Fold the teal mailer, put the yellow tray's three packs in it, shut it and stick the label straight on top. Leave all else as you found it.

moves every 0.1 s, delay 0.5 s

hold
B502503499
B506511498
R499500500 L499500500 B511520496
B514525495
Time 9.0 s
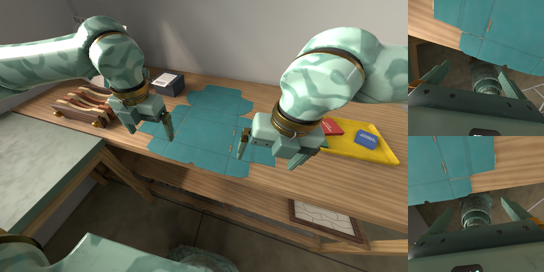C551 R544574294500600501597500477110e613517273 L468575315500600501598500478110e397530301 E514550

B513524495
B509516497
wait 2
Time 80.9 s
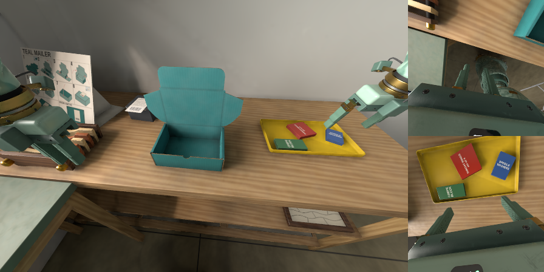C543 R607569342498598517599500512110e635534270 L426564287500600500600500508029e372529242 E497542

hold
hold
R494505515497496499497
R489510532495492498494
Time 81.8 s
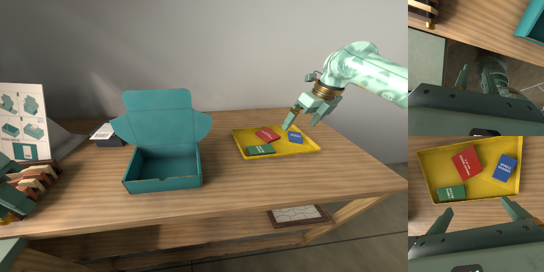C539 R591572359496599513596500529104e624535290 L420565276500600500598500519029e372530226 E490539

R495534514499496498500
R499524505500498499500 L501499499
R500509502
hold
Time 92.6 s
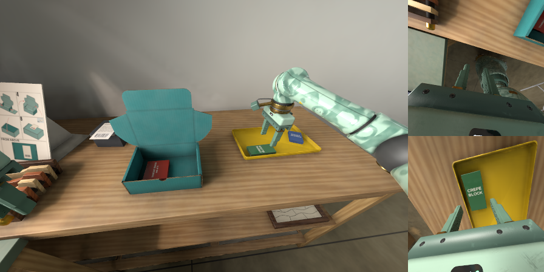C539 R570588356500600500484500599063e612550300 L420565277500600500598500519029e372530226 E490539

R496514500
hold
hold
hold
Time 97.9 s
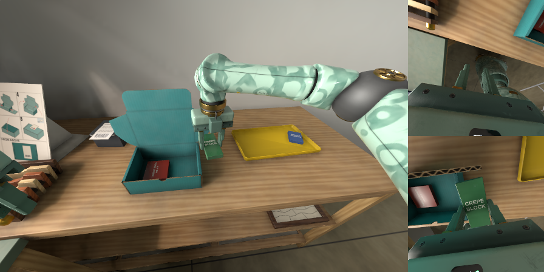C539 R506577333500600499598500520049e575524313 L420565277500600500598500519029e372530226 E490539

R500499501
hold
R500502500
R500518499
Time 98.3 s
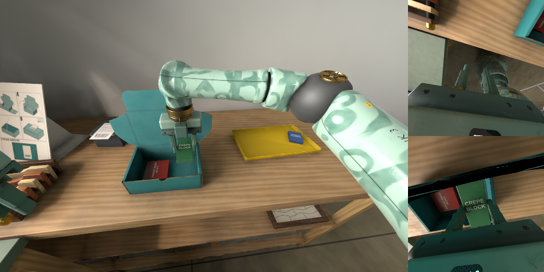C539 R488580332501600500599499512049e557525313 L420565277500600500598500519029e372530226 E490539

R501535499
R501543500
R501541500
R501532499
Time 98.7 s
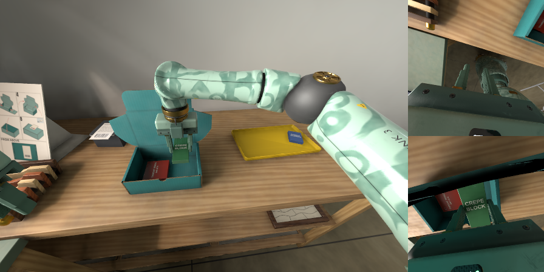C539 R487580332500600500599500511049e557526313 L420565277500600500598500519029e372530226 E490539

R500522499501500500510
R500511499
R500503499
hold
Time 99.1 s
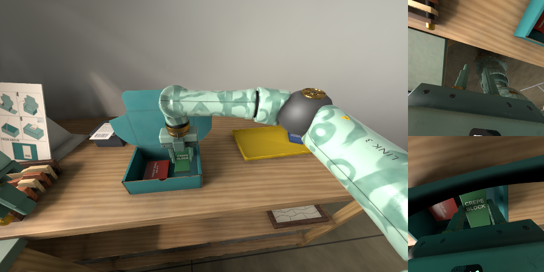C539 R488597332500600499599500512049e557536314 L420565277500600500598500519029e372530226 E490539

R500496500
R500477500
R501456500
R504447499
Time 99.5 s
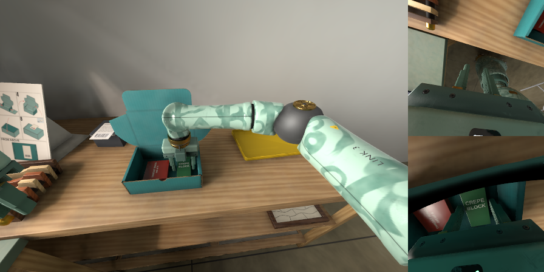C539 R488603332500600500599500512059e557540314 L420565277500600500598500519029e372530226 E490539

R509450499
R524462501500501500500
R541476502
R552487503500502500500
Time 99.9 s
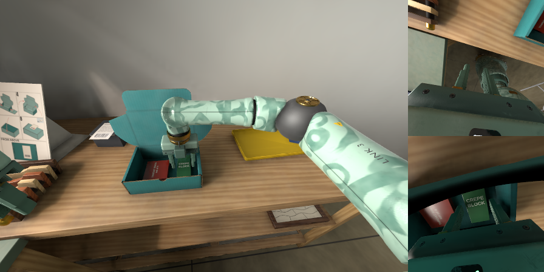C539 R488594332500600500599500512059e557534314 L420565277500600500598500519029e372530226 E490539

R555492503500503500500e551499495
R555495503
R556496504501502499500
R555497506501503499500
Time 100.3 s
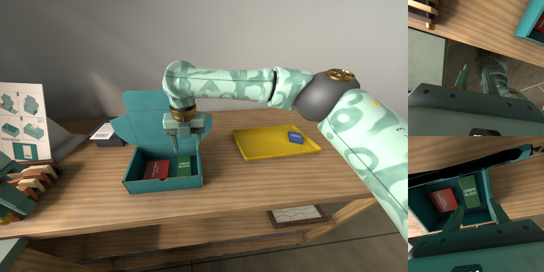C539 R498577333499600501599500511059e567523313 L420566277500600500598500519029e372530226 E490539

R556497508501504499503
R554499511501505499500
R552501514501505499500
R552504518502506499500
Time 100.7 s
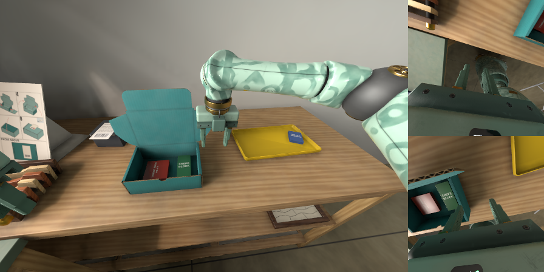C539 R520574334499600502600501507059e589523310 L420565276500600500598500519029e372530226 E490539

R551505521503507499503
R550505522503507499500
R548505522503507499500
R548505523503507499500
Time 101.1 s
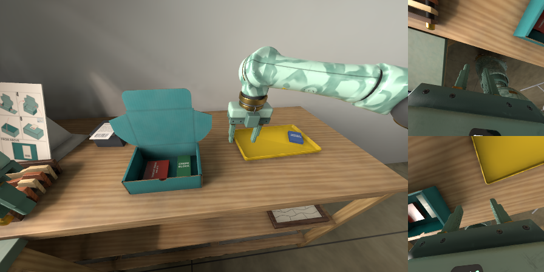C539 R543574339500600504600500501062e606525303 L420565277500600500598500519029e372530226 E490539

R549505523503507500503
R549505523503507500500
R549505523503507499500
R548505523503507499500
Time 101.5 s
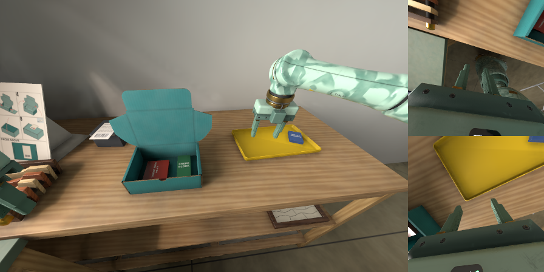C539 R564576349501600508600500491065e616529296 L420565276500600500598500519029e372530226 E490539

R548505523503507499504
R549505523503507499500
R548507523504507499500
R541515521503506499500
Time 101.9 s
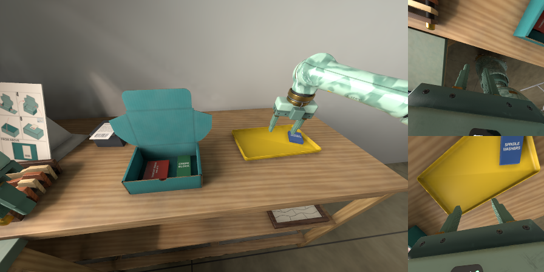C539 R585579359502599511598500480068e622532292 L420565276500600500598500519029e372530226 E490539

R532521518502505499500
R518515511502503499500
R505506504
hold
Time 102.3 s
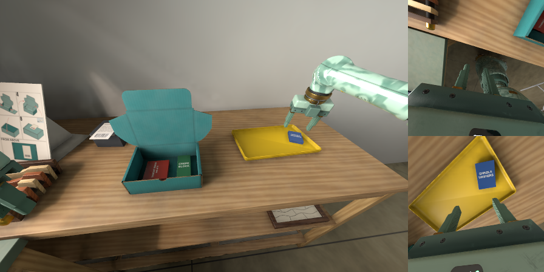C539 R606581369504599514596500470072e622535292 L420565276500600500598500519029e372530226 E490539

hold
hold
R500499500
R498508502500500501497
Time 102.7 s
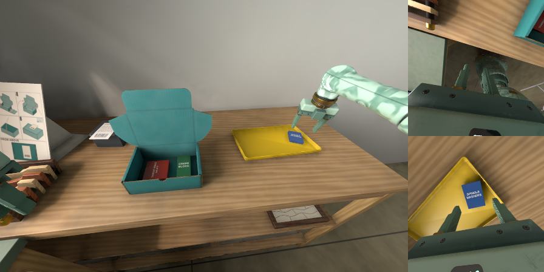C539 R615588374506599516594500466072e621538294 L420565276500600500598500519029e372530226 E490539

R496526506500499501500
R496536508
R498533507
R500521504
R500509501501500500500
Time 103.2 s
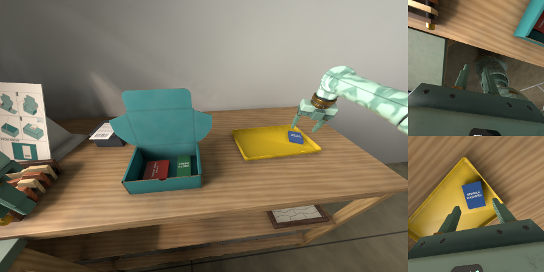C539 R615588374506599516594500466072e620538294 L420565277500600500598500519029e372530226 E490539

hold
hold
R501499500500500500496
hold
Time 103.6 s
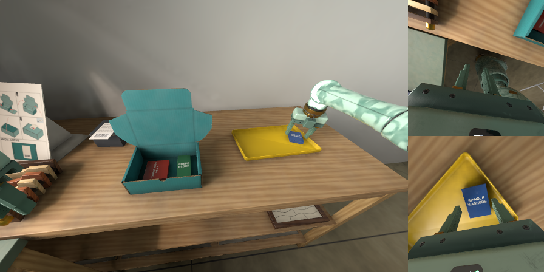C539 R614601377505599516594500467069e617544297 L420565276500600500598500519029e372530226 E490539

R500499500500500500496
hold
R500499499500500500496
hold
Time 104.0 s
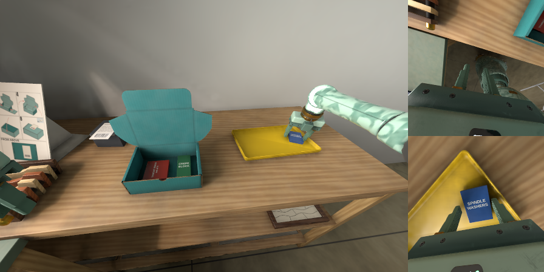C539 R614603377505599516594501467067e617544297 L420565277500600500598500519029e372530226 E490539

R500499499500500500496
hold
R500499500500500500496
hold
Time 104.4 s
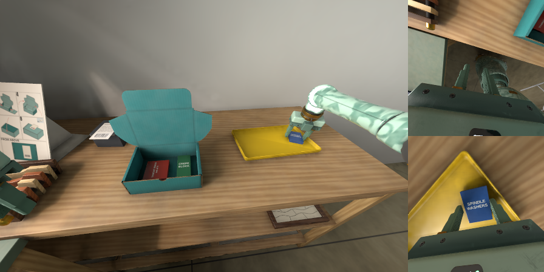C539 R614603377505599516594500467057e617544297 L420565276500600500598500519029e372530226 E490539

R500499500501500500496
R500499499501500500505
R500500499500500500500
hold
hold
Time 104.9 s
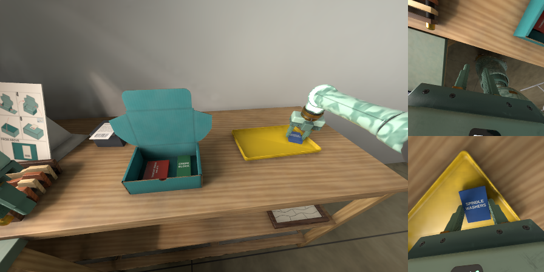C539 R614603377505599516594500467054e617544297 L420565276500600500598500519029e372530226 E490539

R499477498
R499454497
R498444494
R494447492500499500500
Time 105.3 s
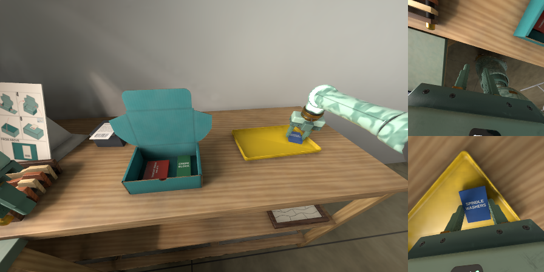C539 R614603377505599516594500467054e617544297 L420565277500600500598500519029e372530226 E490539

R481457487500497500500e505480495
R467470481499495500500
R457483476499494499500
R453494475499493500500
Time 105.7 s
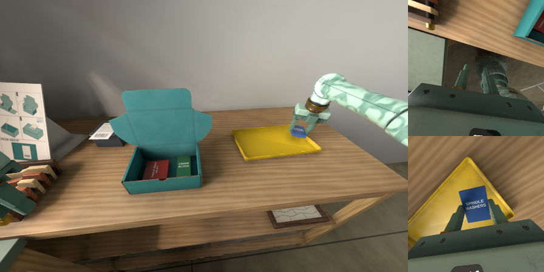C539 R613588376505598517594501467054e619539296 L420565277500600500598500519029e372530226 E490539

R451499474499493501500
R452499474499493501500
R451499474499493500500
R450499474499493500500
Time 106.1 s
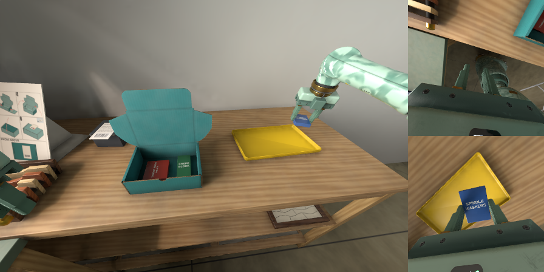C539 R601574369505598518596500473054e621533293 L420565276500600500598500519029e372530226 E490539

R450500474499493500500
R451500474499493501500
R450499474500493501500
R450499474500492501500
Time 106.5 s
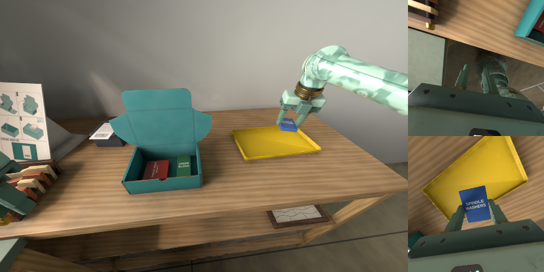C539 R581573358503598518598500483054e622531292 L420565276500600500598500519029e372530226 E490539

R450499475499493500500
R450500477499494500500
R450501481500494500500
R449501483500495501500
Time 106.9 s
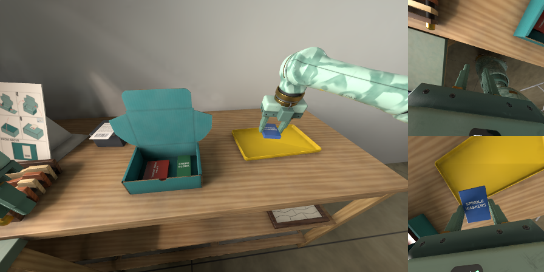C539 R560573348501598518600500493054e617529296 L420565276500600500598500519029e372530226 E490539

R448502487500496501500
R447503490
R448503493500498500500
R448503494
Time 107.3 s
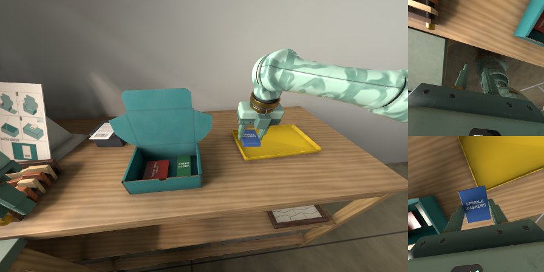C539 R539573338500598518600500502054e606525303 L420565276500600500598500519029e372530226 E490539

R447504495500498501500
R447504495
R448504496501498501500
R447504495
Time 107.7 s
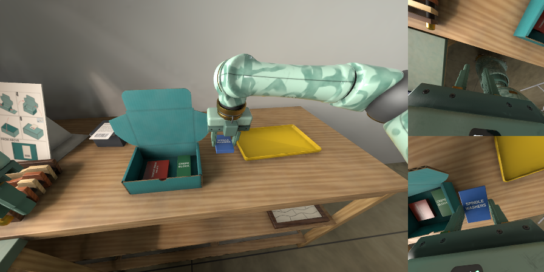C539 R517574333499599517600500507054e587522310 L420565276500600500598500519029e372530226 E490539

R448504495
R447504495500498501500
R448504496e448512491
R450504496
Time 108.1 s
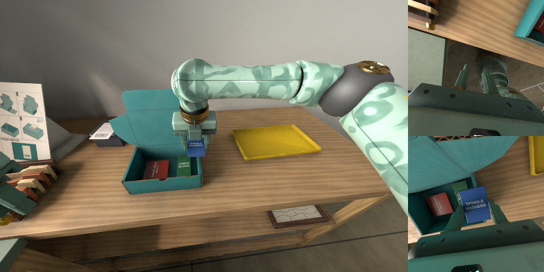C539 R494576331498599517600500509054e566522312 L420565276500600500598500519029e372530226 E490539

R469502498501499500500
R489500499
R500499501
R502499501500500501500
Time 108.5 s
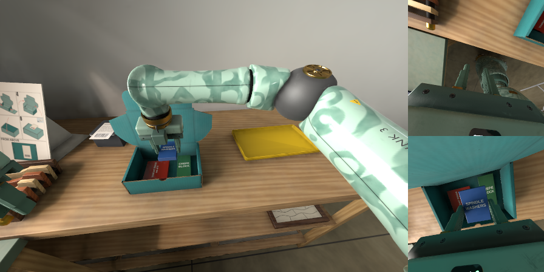C539 R472578329498599517599500511054e544524309 L420565276500600500598500519029e372530226 E490539

R500502500
R500516500
R500531500
R500536500
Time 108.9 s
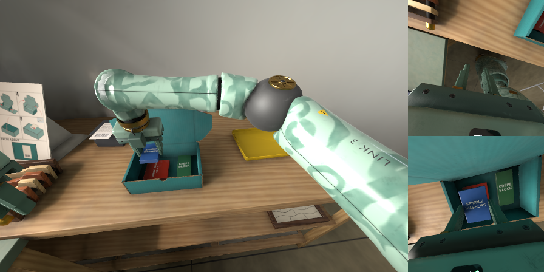C539 R464579328498598517599500512054e535526307 L420565276500600500598500519029e372530226 E490539

R499534500
R499526500
R500519500
R501509500
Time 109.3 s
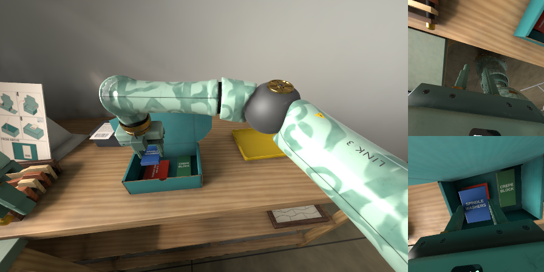C539 R464586328498598517599500512054e536530307 L420565276500600500598500519029e372530226 E490539

R501502499
hold
hold
R500499500500500500510
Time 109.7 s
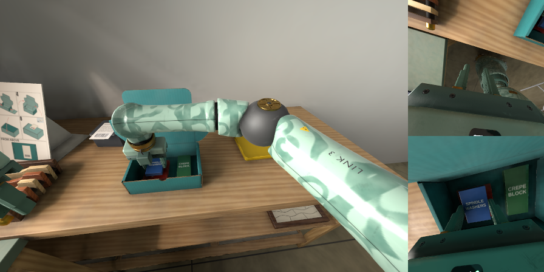C539 R463598329498598517599500512054e535537308 L420565276500600500598500519029e372530226 E490539

hold
hold
hold
R500496499
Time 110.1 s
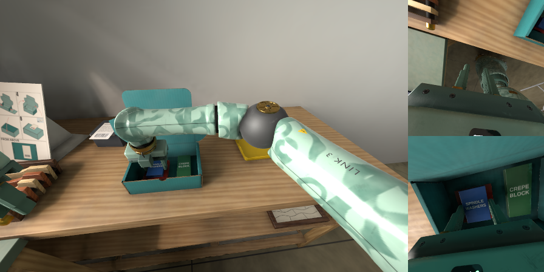C539 R464599328498598517599500512054e536538308 L420565276500600500598500519029e372530226 E490539

R500478499
R502457500500500500497
R508448500499498500500
R517451499498495499496
R531463500497490498500
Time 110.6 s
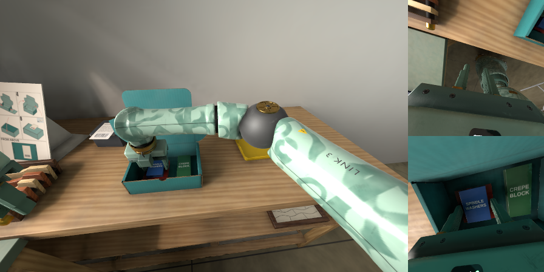C539 R464599328498598517599500512064e535537308 L420565276500600500598500519029e372530226 E490539

R543472501496486498496
R549478501495484498500
R551480500494484498496
R551480500494484497500
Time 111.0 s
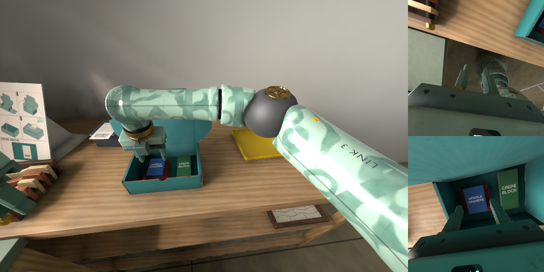C539 R466581329497599516599501514057e539526308 L420565277500600500598500519029e372530226 E490539

R551480500494484497496
R551480500495483497500
R549481501495484497496
R532488500496490498500
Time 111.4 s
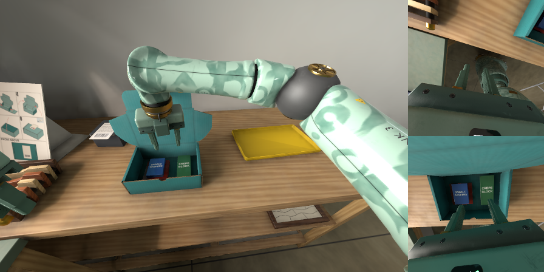C539 R483569329497599510594500534049e558521312 L420565276500600500598500519029e372530226 E490539

R512496500498496499496
hold
R500501499500500499496
R500500499
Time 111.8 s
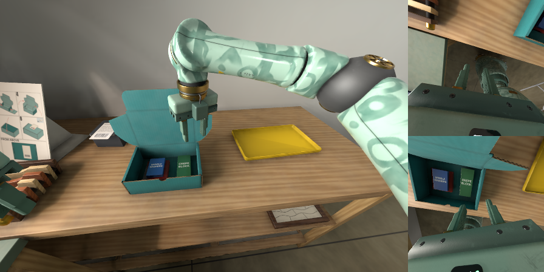C539 R505561330498600503583500555041e576518311 L420565276500600500598500519029e372530226 E490539

R500499499500500500497
R500494499e501490496 L500494499e500495499
R501486499e501475491 L500486498e501487497
R501477498501501500500e499464487 L501478497501500500500e502480496
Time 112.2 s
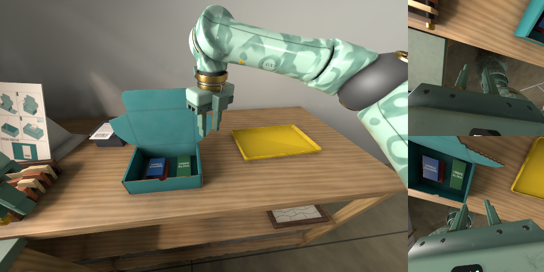C539 R510559330499600500580501560033e578518311 L420565276500600500598500519029e372530226 E490539

R500473497e498463486 L501474498e503477497
R500475499e497468488 L500475500e503477498
R500482501e498478492 L500482500e502482498
R500482500e498479493 L500483500e502481497
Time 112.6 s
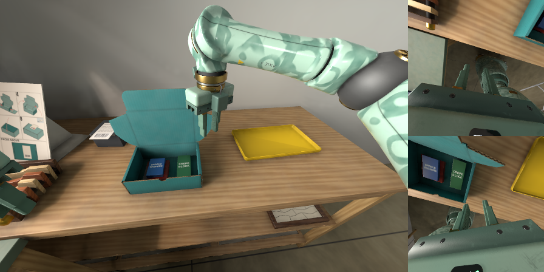C540 R510559330499600500580500560030e578514309 L420565277500600500598500519029e372529226 E490539

R500480499e497476492 L500480500e503477497
R500479499e497476492 L500478499e503476497
R500481501e497477493 L500480500e503477497
R500488502e497482495 L500487501e502480497
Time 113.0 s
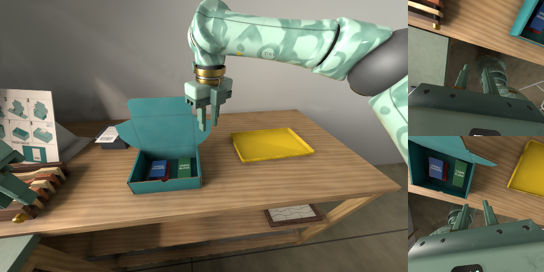C539 R509556334500600501580500560030e576509309 L419563281500600501598500519029e373528229 E490539

Re499490497 L500495501
hold
R500501500499500500500 L500501500499500500500
R500498500
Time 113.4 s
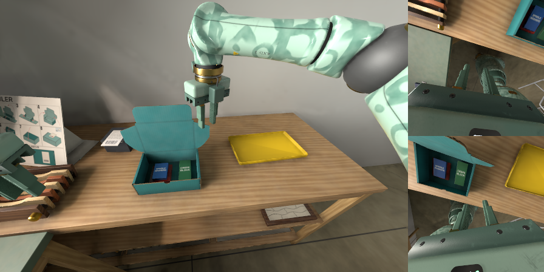C539 R508558339500600501580500560030e574508310 L418564285500600501598500519029e373527232 E490539

hold
R501499499501498501500 L501499502501502500500
R504504502501487502500 L501501517505513496500
R507509505501474504500 L502503532510525492500
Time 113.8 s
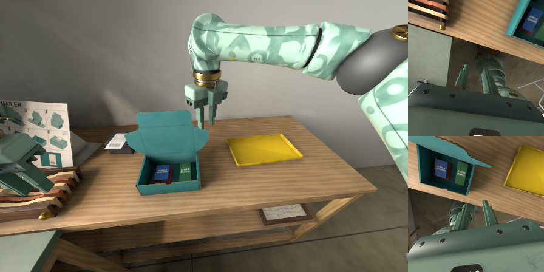C539 R508560341500600500580500560030e573510311 L418567287500600500598500519029e373529233 E490539

R509511507501468506500 L503504539512531490500
R509511507502468506500 L504504540513532490500
R509511508502468506500 L504504540513532490500
R507511511502468506500 L504503540513532490500
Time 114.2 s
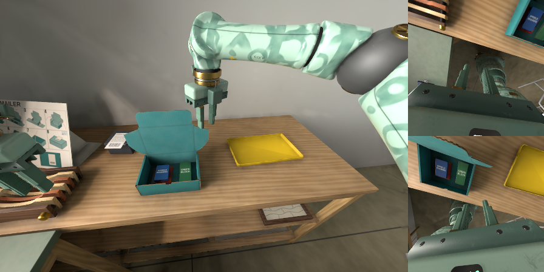C539 R508560341499600500578501562030e574512312 L418567289501600501599499515029e373530235 E490539

R503512520502469505500 L503503539513532490500
R500512529502470505500 L503503539514532490500
R494510537501476504500 L503504540514532490500
R491508540501484503500 L504504541513532490500
